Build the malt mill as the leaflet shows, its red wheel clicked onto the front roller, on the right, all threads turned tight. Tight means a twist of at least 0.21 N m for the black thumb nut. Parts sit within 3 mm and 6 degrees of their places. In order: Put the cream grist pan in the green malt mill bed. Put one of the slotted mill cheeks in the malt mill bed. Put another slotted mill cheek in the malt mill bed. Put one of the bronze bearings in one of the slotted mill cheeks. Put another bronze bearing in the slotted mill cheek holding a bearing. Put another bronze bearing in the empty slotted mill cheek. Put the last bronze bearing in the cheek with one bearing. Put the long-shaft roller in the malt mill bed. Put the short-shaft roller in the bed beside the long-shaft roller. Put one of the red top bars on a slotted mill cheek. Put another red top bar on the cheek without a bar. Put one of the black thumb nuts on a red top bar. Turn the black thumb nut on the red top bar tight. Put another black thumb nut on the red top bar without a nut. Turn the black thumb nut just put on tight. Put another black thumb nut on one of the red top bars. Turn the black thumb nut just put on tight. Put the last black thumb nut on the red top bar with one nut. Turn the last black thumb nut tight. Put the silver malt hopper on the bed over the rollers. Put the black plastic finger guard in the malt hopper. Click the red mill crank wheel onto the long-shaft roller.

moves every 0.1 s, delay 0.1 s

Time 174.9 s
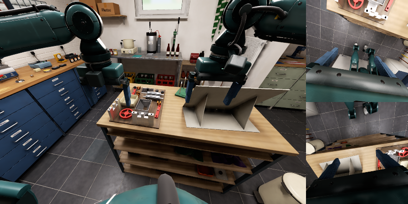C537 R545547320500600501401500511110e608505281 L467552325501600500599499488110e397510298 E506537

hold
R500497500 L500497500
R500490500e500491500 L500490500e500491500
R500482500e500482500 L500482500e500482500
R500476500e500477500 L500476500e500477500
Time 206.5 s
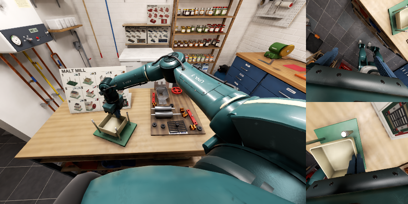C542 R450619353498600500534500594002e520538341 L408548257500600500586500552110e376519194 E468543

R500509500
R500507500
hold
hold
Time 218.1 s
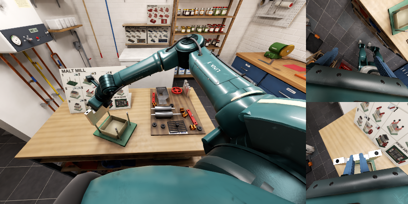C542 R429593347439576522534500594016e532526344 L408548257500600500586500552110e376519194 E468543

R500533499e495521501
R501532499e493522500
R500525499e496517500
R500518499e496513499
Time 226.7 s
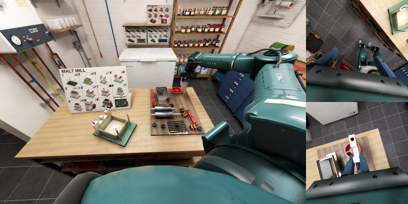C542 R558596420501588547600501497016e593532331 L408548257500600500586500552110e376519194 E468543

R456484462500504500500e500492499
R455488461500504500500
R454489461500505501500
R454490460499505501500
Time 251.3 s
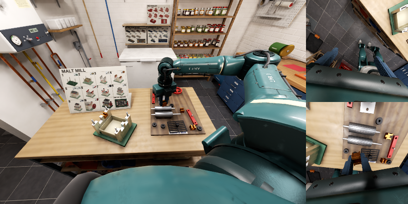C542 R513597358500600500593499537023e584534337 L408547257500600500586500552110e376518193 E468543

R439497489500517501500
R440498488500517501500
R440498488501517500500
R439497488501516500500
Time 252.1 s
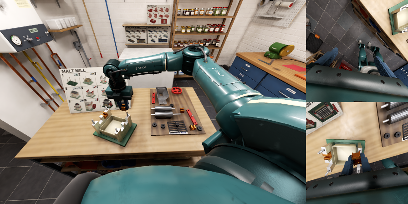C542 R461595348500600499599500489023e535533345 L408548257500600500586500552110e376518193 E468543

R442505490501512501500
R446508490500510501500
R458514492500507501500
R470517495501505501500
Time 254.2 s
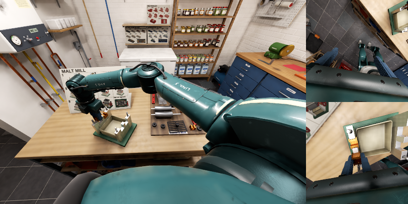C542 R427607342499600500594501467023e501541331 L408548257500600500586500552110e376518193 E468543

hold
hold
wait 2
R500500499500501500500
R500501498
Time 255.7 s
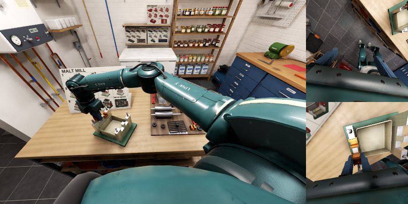C542 R427608342499600500594501466023e501541331 L408548257500600500586500552110e376518193 E468543

R500500500
R499501501499501500500
R499503500
R500505500500500500500
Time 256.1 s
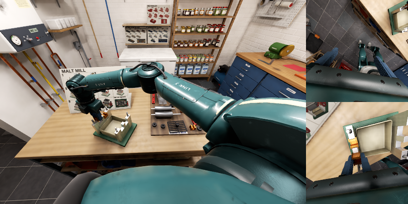C542 R427608342499600500594501465023e501541331 L408548257500600500586500552110e376518193 E468543

R500505500
R500505500
R500505500
R500505500
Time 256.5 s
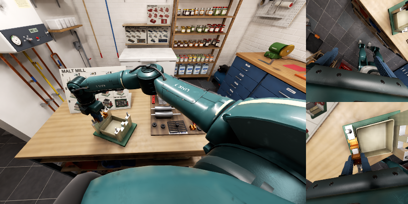C542 R427610342499600500594501465023e501543330 L408548257500600500586500552110e376518193 E468543

R500505500
R500505500
R500505500
R500505500
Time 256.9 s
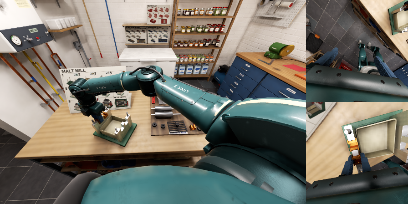C542 R427613342499600500594501465023e501544330 L408548257500600500586500552110e376518193 E468543

R500504500
R500502500
R500501500
hold
hold
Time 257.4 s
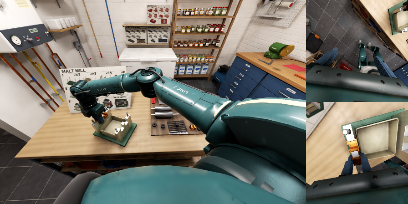C542 R427614342499600500594501465023e500545330 L408548257500600500586500552110e376518194 E468543

R500501500500500500510
hold
hold
hold
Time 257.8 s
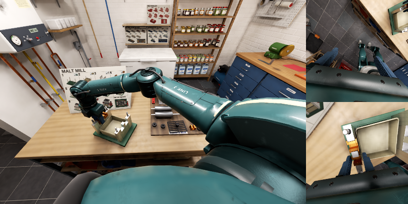C542 R427614342499600500594501465033e500545330 L408548257500600500586500552110e376518193 E468543

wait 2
R500493500
R500485500
R501477501
R505471502500499500500
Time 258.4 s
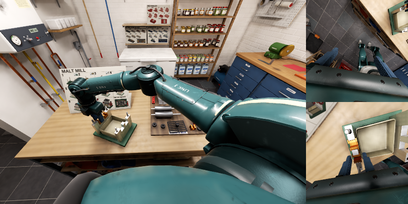C542 R427610342499600500594501465033e501543330 L408548257500600500586500552110e376518193 E468543

R516465505500498500500
R530464509500497500506
R544472513500496500500
R554484515499496499500
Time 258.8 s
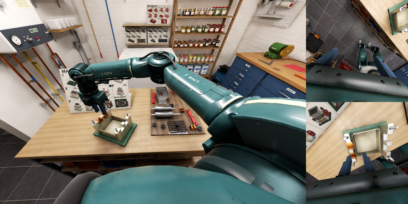C542 R437596345498600500595502469038e509535336 L408548257500600500586500552110e376518194 E468543

R558495516499496499500
R559503517499495499500
R560509517500495499500
R560513516500494499500
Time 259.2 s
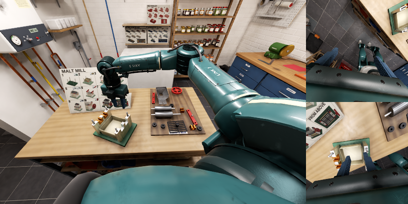C542 R461594352499600500597501475039e533532345 L408548257500600500586500552110e376518193 E468543

R559515515499494499500
R559515516499494499500
R558515516500494500500
R558515516500495500500e549503490
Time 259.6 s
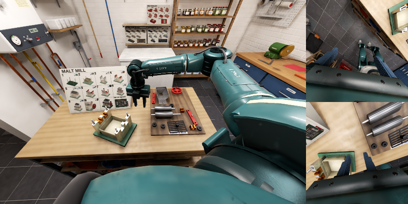C542 R487600358499600500599501484039e557534345 L408548257500600500586500552110e376518193 E468543

R558514516500495499500
R558514516500494499500
R558515515500494499500
R558515515500495499500
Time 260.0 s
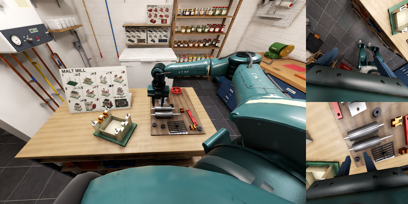C542 R512607365500600500600500492039e579536340 L408548257500600500586500552110e376518193 E468543

R558515516500496500500
R557517516500496500500
R555518515500496499500
R551519514500496499500
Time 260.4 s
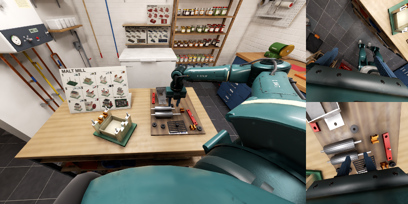C542 R537614372500600500600500499039e594539330 L408548257500600500586500552110e376518193 E468543

R540519511
R528519507500499500500
R514517503500499500500
R505513501
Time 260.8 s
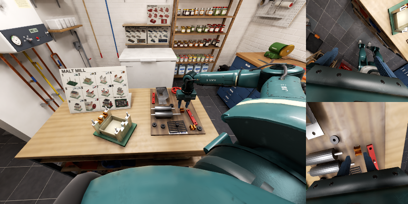C542 R552622376500600500600500502039e601541325 L408548257500600500586500552110e376518193 E468543

R500507500
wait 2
R500500500
R500501500
R500505501
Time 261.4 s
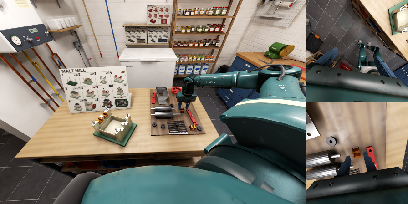C542 R553625376500600500600500503039e600541325 L408548257500600500586500552110e376518193 E468543

R499509503e495499505
R499512502
R499512501
R500512499
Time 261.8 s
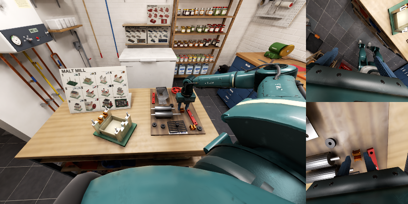C542 R553628377500600500600500503039e599541327 L408548257500600500586500552110e376518193 E468543

R500509500
hold
R500501500
hold
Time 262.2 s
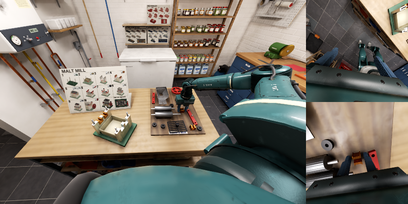C542 R552632377500600500600500503039e598542328 L408548257500600500586500552110e376518193 E468543

R501500499500501500461
hold
R500500500
hold
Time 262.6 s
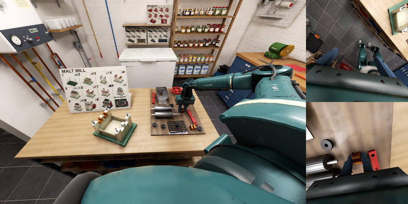C542 R553632376500600500600500502023e598542327 L408548257500600500586500552110e376518194 E468543

hold
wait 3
R500493500
R499485500
R497476500
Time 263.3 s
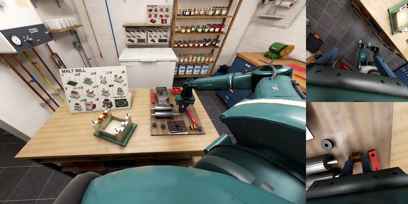C542 R553631376500600500600500502023e598542327 L408548257500600500586500552110e376518193 E468543

R494468498500501500500
R486460494500503500500
R475456491500504500500
R464459487500505500500
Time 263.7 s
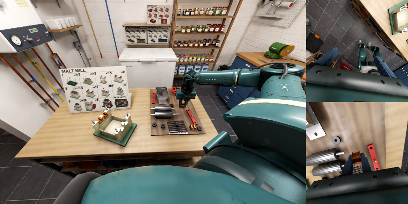C542 R549618375500600500600500500023e601540325 L408548257500600500586500552110e376518193 E468543

R456465483500505500500
R451472480500506500500e479490516
R449477479500506500500e474489519
R447481479500506500500e469492521
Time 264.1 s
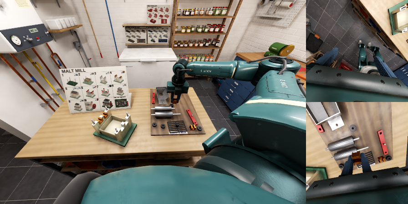C542 R532602368500600501600500492023e595537330 L408548257500600500586500552110e376518193 E468543

R447485478499507500500e464492521
R446488477499507501500
R445489478500507501500
R445490478500507501500
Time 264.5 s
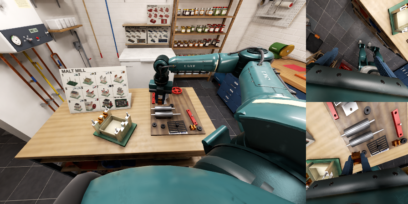C542 R509595359500600500598500482023e581533339 L408548257500600500586500552110e376518193 E468543

R445492478500506500500
R445496477500506500500
R445500477501506501500e448497507
R448508478501505501500e450498503
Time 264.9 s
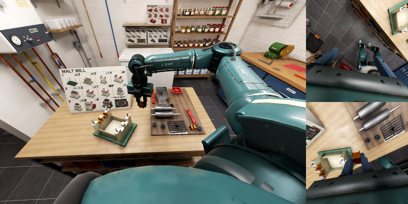C542 R485592349500600500596500472023e559531345 L408548257500600500586500552110e376518193 E468543

R455516481500504501500
R468522487500503501500
R482524493500502500500
R492521497
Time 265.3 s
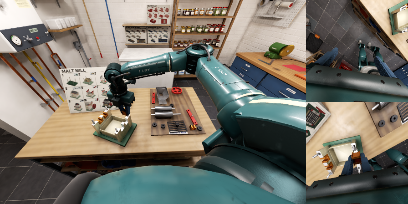C542 R466598341500600500594501466023e540532346 L408548257500600500586500552110e376518194 E468543

R498514499
R500507500
hold
hold
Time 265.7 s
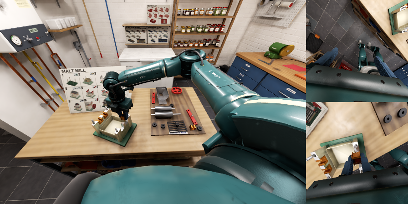C542 R463604340500600500594500465023e537536345 L408548257500600500586500552110e376518193 E468543

hold
R501500499
R501502497500501501500
R501503497
R501503498
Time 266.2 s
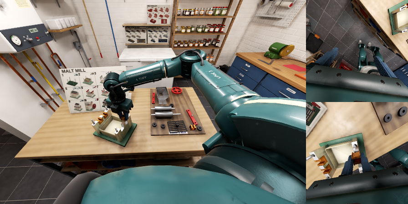C542 R464605340499600500594501465023e537536346 L408548257500600500586500552110e376518193 E468543

R500503499499500500500
R500504500
R500504500
R500505500
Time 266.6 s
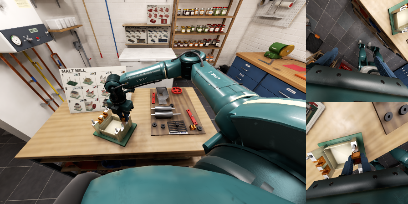C542 R464607339499600499594501465023e538537346 L408548257500600500586500552110e376518193 E468543

R500505500
R500505500
R500505500
R500506500
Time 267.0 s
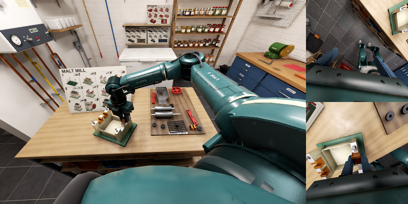C542 R464609339499600499594501465023e537538346 L408548257500600500586500552110e376518193 E468543

R500506500
R500505500
R500505500
R500505500
